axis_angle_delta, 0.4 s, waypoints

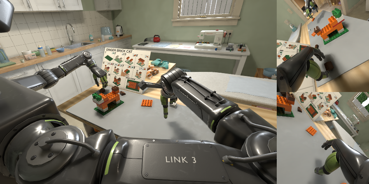R 468 -242 109, 2 -1 -100, 92 40 1, 77, tips 15 1 124, 24 93 126, 6 93 125, -10 41 66, -21 39 59. L 576 282 60, -1 -3 -100, 1 100 -3, 46, tips 15 -16 124, 24 -77 125, 6 -77 125, -10 -40 66, -22 -39 59. Base. Camera 0 -407 490, 72 47 -51, 52 -86 -6

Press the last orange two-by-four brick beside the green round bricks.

right position: 3.0 -14.7 -2.2; rotation: 0.04 0.02 1.00 14.1; gripper: 7.7; thumb: 0.0 0.0 0.0; index: 0.0 0.1 0.0; middle: 0.0 0.0 0.0; ring: 0.0 0.0 0.0; little: 0.1 0.0 -0.1
left position: 0.0 0.0 0.0; thumb: 0.0 0.0 0.0; index: 0.0 0.0 0.0; middle: 0.0 0.0 0.0; ring: 0.0 0.0 0.0; little: 0.0 0.0 0.0
base: 0.0 0.0 0.0
